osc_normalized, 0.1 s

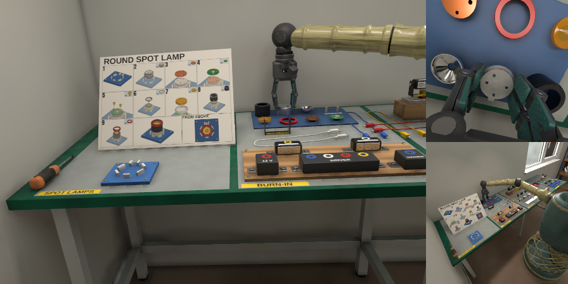R 914 -389 51, 0 0 -100, 63 78 0, 48. Base. Camera 62 479 367, 79 -51 -35, -56 -82 -7

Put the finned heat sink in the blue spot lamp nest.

[-0.002, -0.001, 0.071, 0.000, 0.000, 0.000, 0.24, 0.000, 0.000, 0.000]
